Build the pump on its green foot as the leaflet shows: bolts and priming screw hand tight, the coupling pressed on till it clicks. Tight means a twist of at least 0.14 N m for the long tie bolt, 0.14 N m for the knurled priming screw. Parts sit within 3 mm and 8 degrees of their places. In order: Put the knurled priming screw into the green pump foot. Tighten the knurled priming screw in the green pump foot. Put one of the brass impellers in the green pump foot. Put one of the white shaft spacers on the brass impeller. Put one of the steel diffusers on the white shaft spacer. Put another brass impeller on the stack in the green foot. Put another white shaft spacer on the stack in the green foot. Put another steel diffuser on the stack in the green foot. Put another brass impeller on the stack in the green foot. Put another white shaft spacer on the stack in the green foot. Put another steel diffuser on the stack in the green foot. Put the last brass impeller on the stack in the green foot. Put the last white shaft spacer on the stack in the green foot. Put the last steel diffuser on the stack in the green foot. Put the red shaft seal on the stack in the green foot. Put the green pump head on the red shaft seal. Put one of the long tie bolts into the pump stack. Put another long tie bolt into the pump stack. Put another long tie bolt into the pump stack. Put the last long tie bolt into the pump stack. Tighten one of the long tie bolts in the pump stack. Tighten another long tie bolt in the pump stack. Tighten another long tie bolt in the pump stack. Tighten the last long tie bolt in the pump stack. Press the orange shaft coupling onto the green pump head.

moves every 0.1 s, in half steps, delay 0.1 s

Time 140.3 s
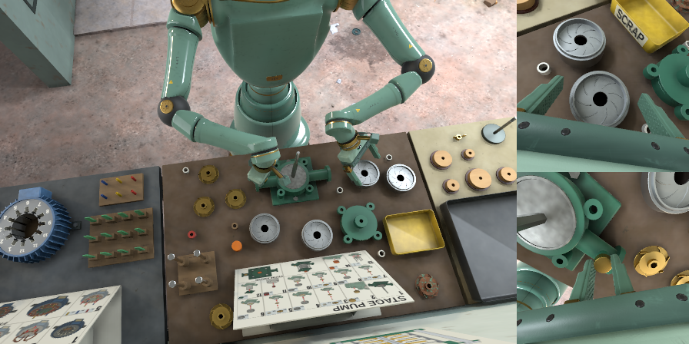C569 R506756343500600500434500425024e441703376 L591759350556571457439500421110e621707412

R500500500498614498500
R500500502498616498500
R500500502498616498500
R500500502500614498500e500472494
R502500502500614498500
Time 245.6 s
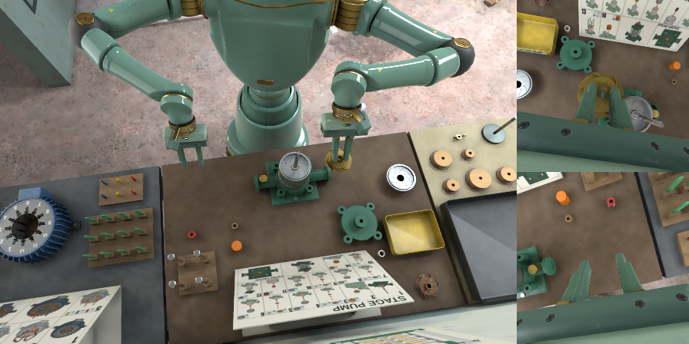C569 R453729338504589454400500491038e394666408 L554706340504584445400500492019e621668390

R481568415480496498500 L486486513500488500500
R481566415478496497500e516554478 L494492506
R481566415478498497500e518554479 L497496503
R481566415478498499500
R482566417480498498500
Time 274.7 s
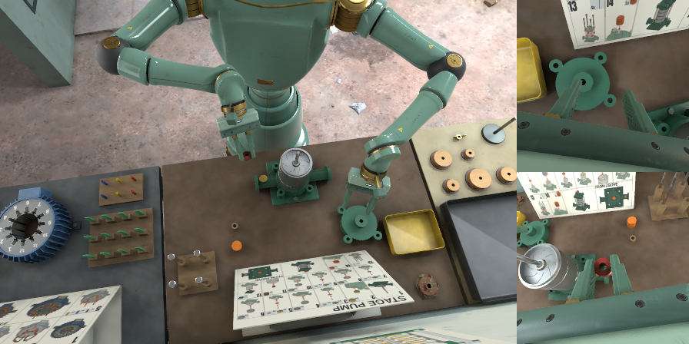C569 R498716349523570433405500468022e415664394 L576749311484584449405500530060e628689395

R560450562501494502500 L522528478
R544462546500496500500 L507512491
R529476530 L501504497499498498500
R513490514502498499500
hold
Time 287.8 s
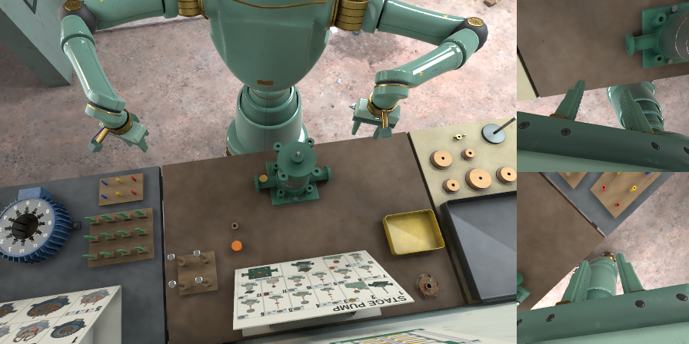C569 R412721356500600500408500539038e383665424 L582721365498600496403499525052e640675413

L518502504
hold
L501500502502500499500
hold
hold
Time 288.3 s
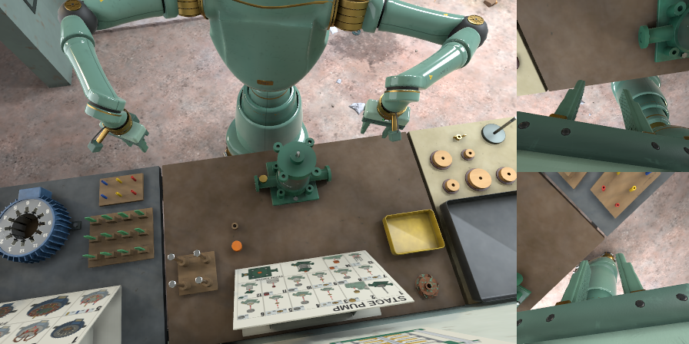C569 R412721356500600500408500539038e383665424 L586721366500600500403500526052e640675414

hold
hold
L502500499
hold
hold
L500500500
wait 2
R501494502e501498502 L500494500e500492500
R501482502e501500502 L501482502e499486503
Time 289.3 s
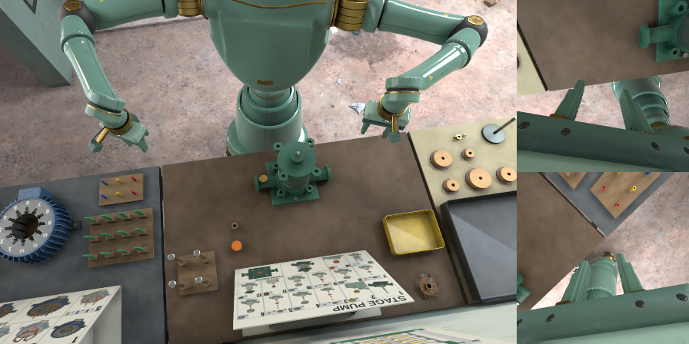C569 R412721356500600500408500539038e383665424 L586722365500600500403500525052e640674414

R499464503498500501500e501498504 L501464502497500499500e499484503
R499460503e501496504 L499462504e498488501
R501468502e503492501 L499468503e498488501
R500472500e504486501 L500472500e498482501
R500468500e504478501 L500468500e497474503
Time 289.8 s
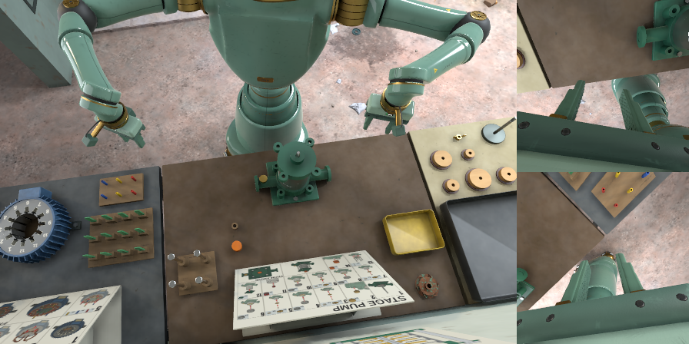C569 R413713357500600499408500539038e383663424 L586714366500600499403500525052e640670414

R501462502e505474502 L501462502e497470503
R501458502e507472502 L501458502e497466503
R498456501e507470502 L501456502e496464501
R498456501e507470502 L500456500e496464501
R500458500e508472499 L500456500e496466501
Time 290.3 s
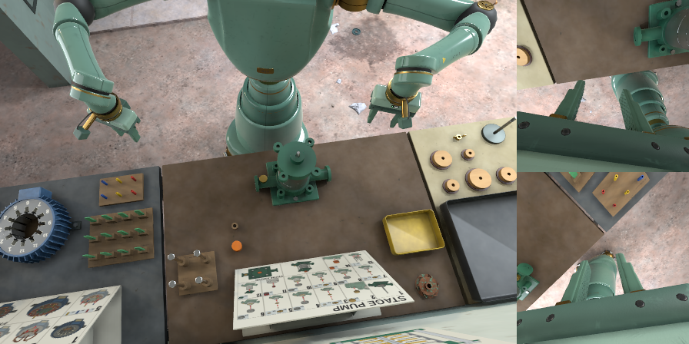C569 R412703357500600499408500539038e385656424 L586703366500600499403500526052e639661415

R500462500e508472499 L500460500e496466501
R500472500e506478500 L500472500e496472501
Re506494498 Le497488499
R500498500 L500498500502500499500
hold
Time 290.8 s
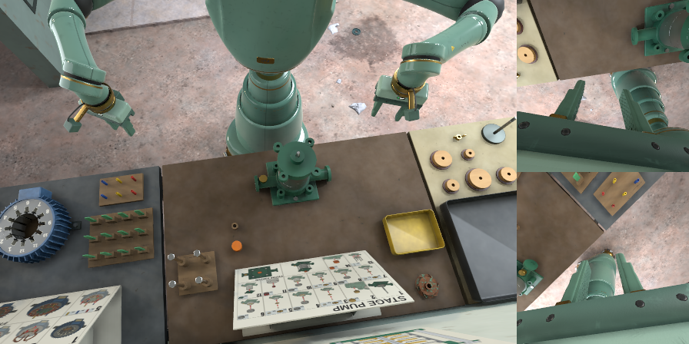C569 R413696356500600499408500539038e386652424 L586696366500600499403500525052e638656415

hold
hold
hold
B502498506
B506494516
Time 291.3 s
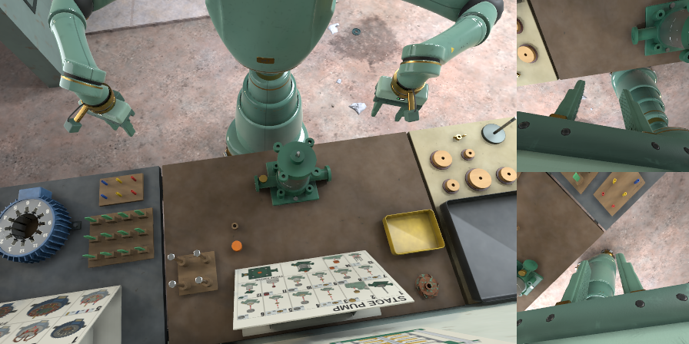C569 R413696356500600499408500539038e386652424 L586696366500600500403500525052e638656415

B511489529
B516484541
B521480551
B524478559
B526476566
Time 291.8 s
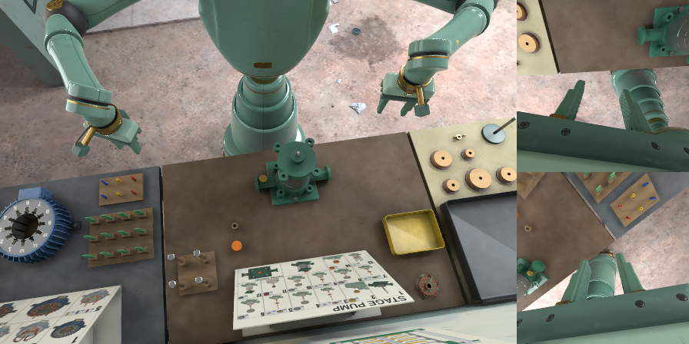C569 R421696337500600499403500526038e386652397 L592696370500600500401500512052e636656427

B528475570
B529474571
B528474570
B526476566
B524478559
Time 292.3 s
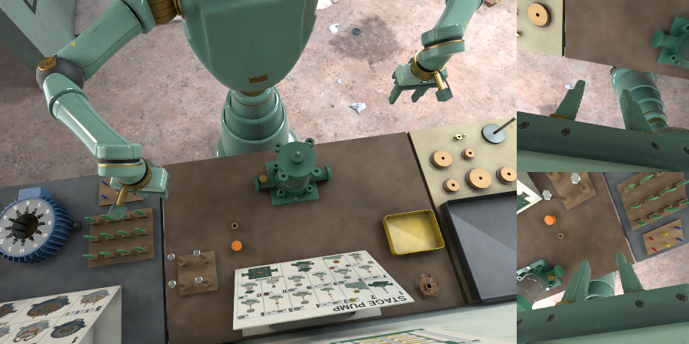C569 R444696305500600499400500501038e395652355 L601696379500600500401500487052e630656446

B521481550
B516485539
B511489528
R499498504500500500500 B505494515
hold
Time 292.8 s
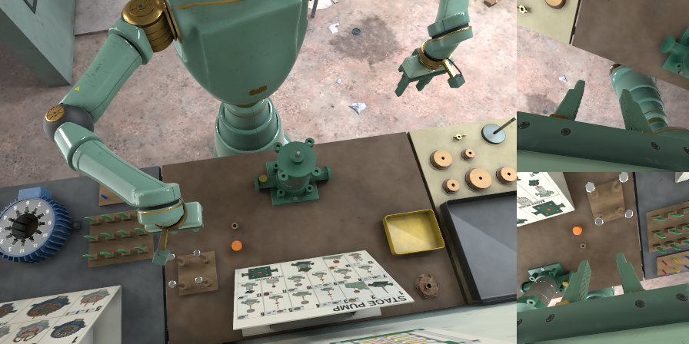C569 R461696289500600500401500486038e404652334 L605696386500600500404500472052e625656455

hold
hold
hold
R497514495500500500494
R494532489
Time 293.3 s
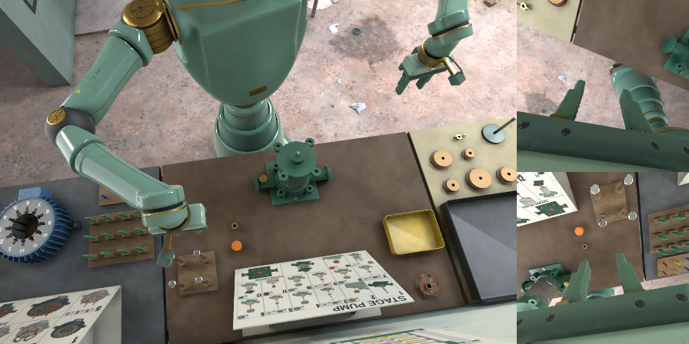C569 R461696289500600500401500486036e404653334 L605696386500600500404500472052e625656455

R490558480
R488580471
R486586469500502500500
R486580470
R488558477
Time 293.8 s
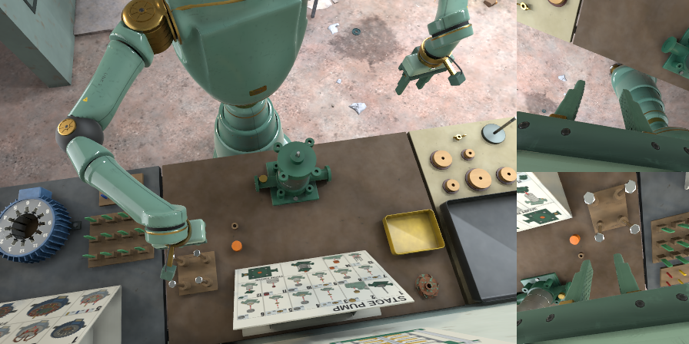C569 R459714283500600501401500487032e406662333 L605696386500600500404500472052e625656455

R493536486
R497516495
hold
hold
hold
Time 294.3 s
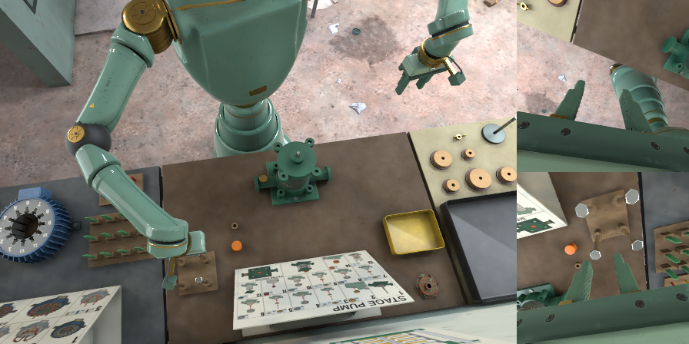C569 R457721280500600500401500487032e407665333 L605696386500600500404500472052e625656455

hold
R500500500
R500500498
R502500498
hold
R500498500
hold
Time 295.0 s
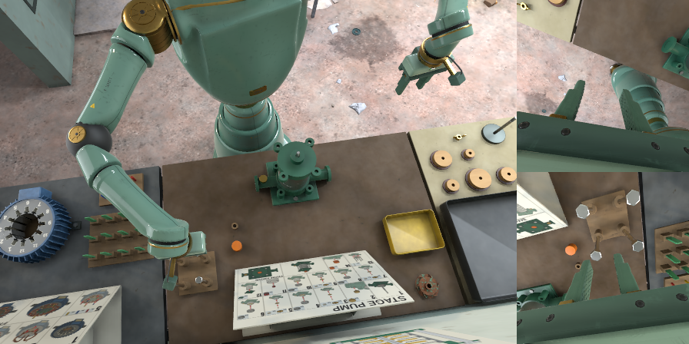C569 R458721280500600500401500487032e407665333 L605696386500600500404500472052e625656455

R500500500
R508508502500498500500
R514518503
R514526503500498500500
R512530502500498500500
R506526501
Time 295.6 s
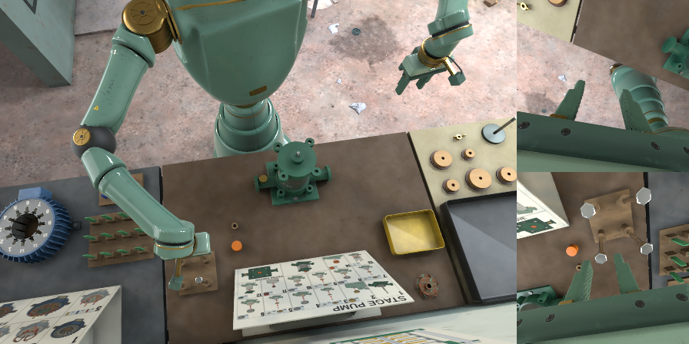C569 R460726280500600500401500485032e410668333 L605696386500600500404500472052e625656455

R502522500
R500514500
R500508502
hold
R500500500
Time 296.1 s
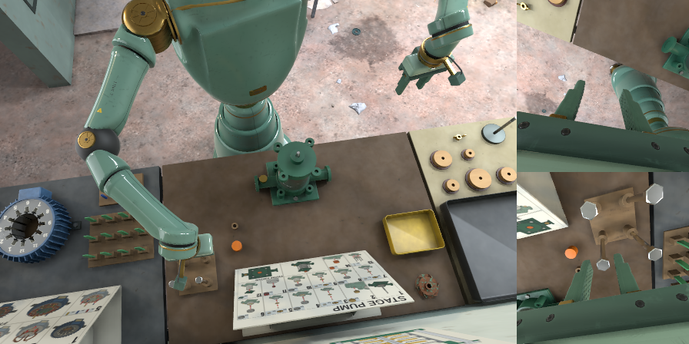C569 R461730280500600500401500485032e410669333 L605696386500600500404500472052e625656455

R500500500
R500500500500500500468
hold
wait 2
R500490502
R500472502
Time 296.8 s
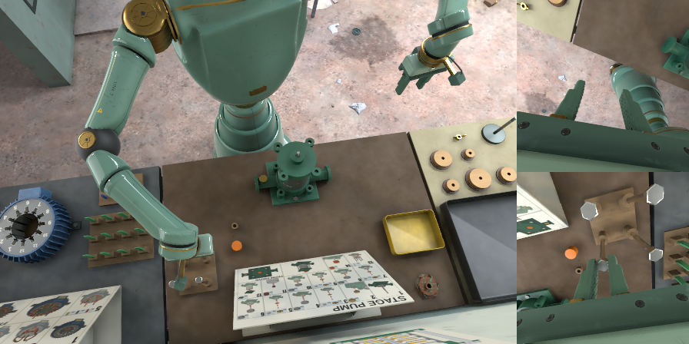C569 R461730280500600500401500485016e410669333 L605696386500600500404500472052e625656455

R500444500
R500414500
R505398505500498500500
R514394511500496500500
R532406523500492500500e514448491
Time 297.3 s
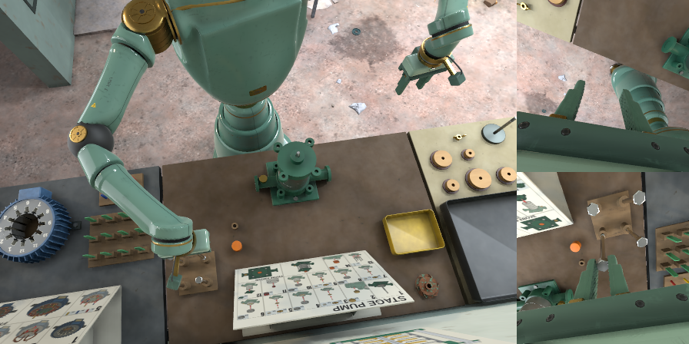C569 R461711281500600500401500484016e409660332 L605696386500600500404500472052e625656455

R559428539502486500500e524454491
R579450553502480500500
R590460560500476500500
R589464562500476500500
R587466561500478500500
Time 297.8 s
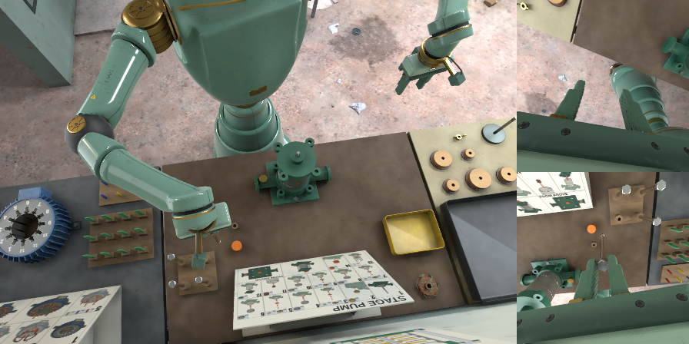C569 R479696292500600500405500469016e418651329 L606696386500600500404500472052e625656455

R587468561500478500500
R590466560500476498500
R590466560502476498500
R590464560500478500500
R587466561500478500500
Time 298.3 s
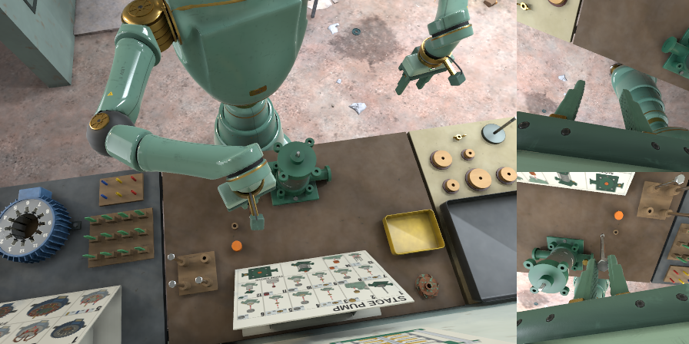C569 R502687308500600500414500450016e435645328 L605696386500600500404500472052e625656455

R587466561500476498500
R588466559500476498500
R588464559500478500500
R587466561500478500500
R589466562498476500500
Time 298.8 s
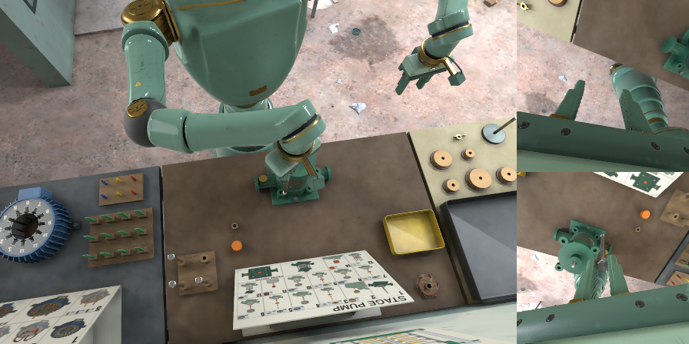C569 R525679324499600500426500433016e456638332 L605696386500600500404500472052e625656455

R580480556498478498500
R568502547500480498500
R548522533500482498500
R529528518500488500500
R512522509500494500500
